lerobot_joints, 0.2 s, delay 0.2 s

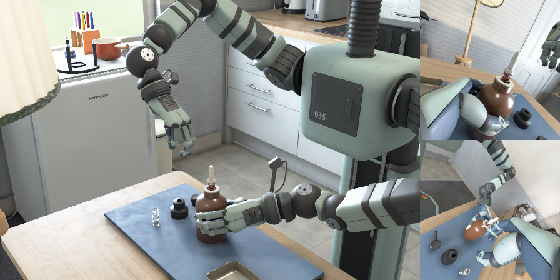R joints 138 31 35 93 12 -56 -95, 489 -125 986, 0 1 -100, -10 100 1, 31, tips 12 18 104, 20 62 106, 5 61 105, -8 34 55. L joints 87 40 53 123 -30 40 -28, 478 -21 873, 17 -92 -35, -98 -19 0, 60, tips 13 -5 105, 18 -77 105, 4 -77 105, -10 -77 102. Torso joints 645. Base. Camera 1004 659 1417, -56 -73 -40, -79 61 0
{"right_j1.pos": 138.4, "right_j2.pos": 31.0, "right_j3.pos": 35.4, "right_j4.pos": 93.1, "right_j5.pos": 12.0, "right_j6.pos": -55.6, "right_j7.pos": -95.0, "right_grip.pos": 38, "right_thumb_x.pos": 12.3, "right_thumb_y.pos": 17.9, "right_thumb_z.pos": 104.3, "right_index_x.pos": 19.9, "right_index_y.pos": 61.6, "right_index_z.pos": 105.5, "right_middle_x.pos": 5.5, "right_middle_y.pos": 60.6, "right_middle_z.pos": 105.1, "right_ring_x.pos": -8.4, "right_ring_y.pos": 33.9, "right_ring_z.pos": 55.2, "left_j1.pos": 87.4, "left_j2.pos": 39.9, "left_j3.pos": 53.3, "left_j4.pos": 123.0, "left_j5.pos": -29.5, "left_j6.pos": 39.6, "left_j7.pos": -27.8, "left_grip.pos": 74, "left_thumb_x.pos": 13.0, "left_thumb_y.pos": -4.7, "left_thumb_z.pos": 104.5, "left_index_x.pos": 17.6, "left_index_y.pos": -77.2, "left_index_z.pos": 105.3, "left_middle_x.pos": 3.7, "left_middle_y.pos": -77.4, "left_middle_z.pos": 105.3, "left_ring_x.pos": -10.3, "left_ring_y.pos": -76.9, "left_ring_z.pos": 101.9, "t1.pos": 645.1, "forward.pos": 0.0, "left.pos": 0.0, "turn_left.pos": 0.0}

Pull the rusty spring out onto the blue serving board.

{"right_j1.pos": 137.6, "right_j2.pos": 26.2, "right_j3.pos": 45.8, "right_j4.pos": 93.9, "right_j5.pos": 15.6, "right_j6.pos": -49.9, "right_j7.pos": -84.2, "right_grip.pos": 38, "right_thumb_x.pos": 12.4, "right_thumb_y.pos": 17.7, "right_thumb_z.pos": 104.4, "right_index_x.pos": 19.9, "right_index_y.pos": 61.7, "right_index_z.pos": 105.5, "right_middle_x.pos": 5.4, "right_middle_y.pos": 60.5, "right_middle_z.pos": 105.1, "right_ring_x.pos": -8.5, "right_ring_y.pos": 33.8, "right_ring_z.pos": 55.6, "left_j1.pos": 87.4, "left_j2.pos": 39.8, "left_j3.pos": 53.3, "left_j4.pos": 123.0, "left_j5.pos": -29.3, "left_j6.pos": 39.6, "left_j7.pos": -27.4, "left_grip.pos": 56, "left_thumb_x.pos": 14.8, "left_thumb_y.pos": -37.4, "left_thumb_z.pos": 98.5, "left_index_x.pos": 16.8, "left_index_y.pos": -60.7, "left_index_z.pos": 105.0, "left_middle_x.pos": 4.4, "left_middle_y.pos": -67.9, "left_middle_z.pos": 105.1, "left_ring_x.pos": -10.0, "left_ring_y.pos": -71.7, "left_ring_z.pos": 102.0, "t1.pos": 645.1, "forward.pos": 0.0, "left.pos": -0.2, "turn_left.pos": 0.0}
